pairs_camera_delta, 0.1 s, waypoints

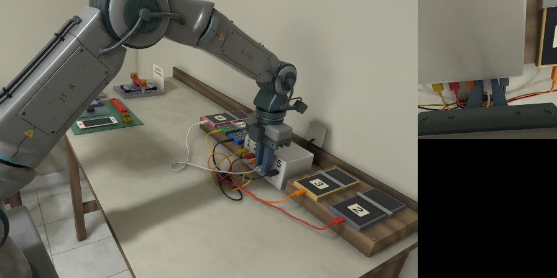R 133 64 812, -6 89 45, 52 41 -75, 15. Base. Camera 1278, 8 -89 -44

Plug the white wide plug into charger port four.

position x=+8 y=-1 z=+4 rotation rx=-0.1 ry=-0.1 rz=+0.1 grip=-15 | base forward=+0 left=+0 turn_left=+0.0
